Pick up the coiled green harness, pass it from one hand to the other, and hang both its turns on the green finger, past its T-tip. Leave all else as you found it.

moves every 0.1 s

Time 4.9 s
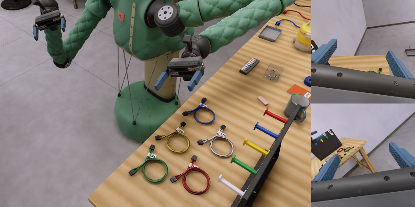C547 R390648485527507404406522475110e350756586 L516634389455507411420541544110e641600508

R500499501 L500498502
R502499499
R505500496500499501495
R512502490501498502500
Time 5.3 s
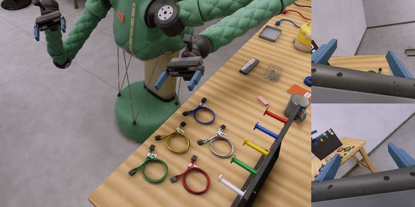C547 R392648483528508404406521474105e350756585 L516634390455507411420541544110e641600508

R519504482502496503495
R527506474502495503500
R533508467503494504494
R538508463504493505500
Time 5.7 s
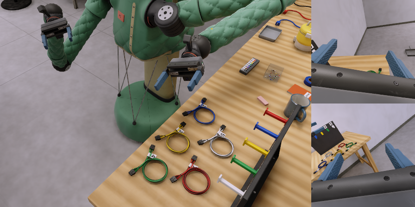C547 R404651470534513407407517468094e352754575 L516634389455507411420541544110e641600508

R540509460504492506494
R540510460504492506500
R540510460504492505494
R539509461504493505500e516489464
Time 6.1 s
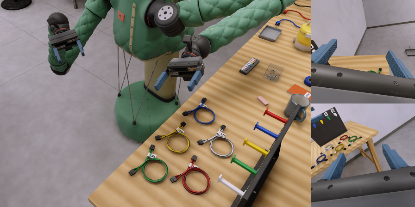C547 R421656452543522413410512458082e356748560 L516634389455507411420541544110e641600508

R540509461503493506494e517487463
R540509461503492506500e515485464
R540509460504492505494
R539509461504493505500
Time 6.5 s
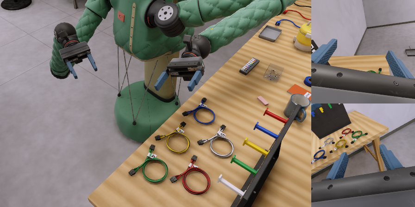C547 R438661434551531419414507449070e362742544 L516634389455507411420541544110e641600508

R540510460504493505494
R539509461504492505500
R539509461504492506494e522480466
R540509460503492506500
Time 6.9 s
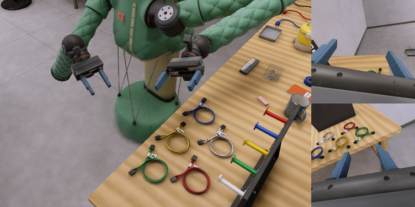C547 R455666417556540428420503440058e370734530 L516634389455507411420541544110e641599509

R540509460503493505495
R540510460504493505500
R538509461504493505494
R539509462503493505500e518465468
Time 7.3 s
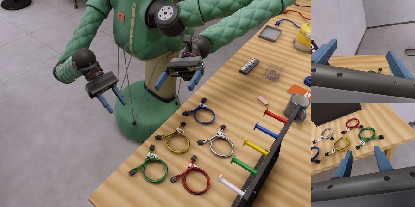C547 R472671399561548437427501431047e380723516 L516634389455507411420541544110e641599509

R537510465503493505497e510459471
R535512468502495504500e509460475
R534516473502496503500e508463479
R533520477e513474483
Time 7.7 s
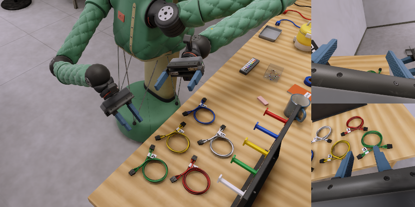C547 R488678385562554443433500426044e383706505 L516634389455507411420541544110e641599509

R530522482500499500496e513482487
R527521487500500500500e513487490
R521517490e515494492
R515513493
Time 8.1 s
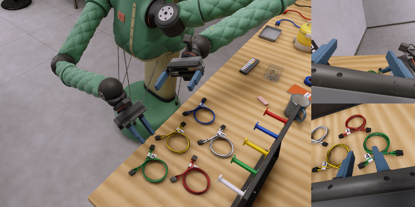C547 R498687379562555444433500426040e387701501 L516634389455507411420541544110e641599509

R510508497
R505502499
R502500501
hold
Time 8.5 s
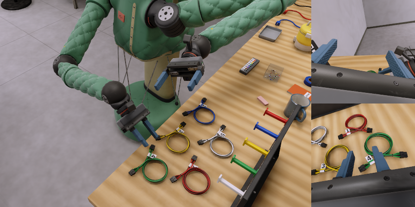C547 R501689378562555444433500426040e390701500 L516634390455507411420541544110e641599509

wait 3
L500498501
R499497502
R499496502
hold
hold
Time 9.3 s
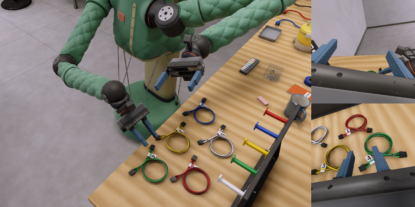C547 R500689379562555444433500426040e390701500 L516634389455507411420541544110e641599509

hold
Re500495498
Re493484497
R500498502e489476496 L500498502
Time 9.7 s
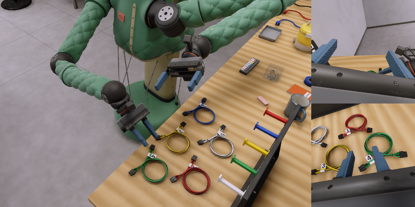C547 R500689378562554444433500426040e387698500 L516634389455507411420541544110e641599509

Re488470495
Re490471495
Re490470496
Re493472496
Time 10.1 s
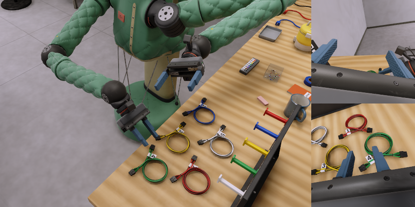C547 R500689379562554443433500426040e381686499 L516634389455507411420541544110e641599509

Re494470496
Re496470496
R501499500e500476496
R503502498e506490496
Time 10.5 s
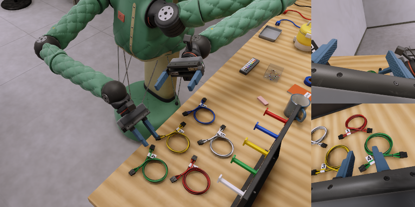C547 R501689378562554444433500426040e377673498 L516634389455507411420541544110e641599509

R507506495500499500500e514502494
R513512489e523510492
R517517485500499500500e529511490
R519520485500499500500e532514490
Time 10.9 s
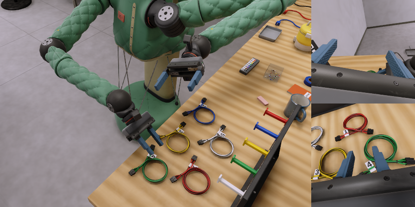C547 R506695373563555445434500425040e384674496 L516634389455507411420541544110e641599509

R516519487
R512518490
R508515494
R504509498
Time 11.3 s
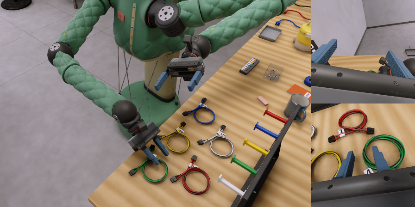C547 R511703368563555445434500425040e392679493 L516634389455507411420541544110e641599509

R502505500
hold
R500499501
hold
hold
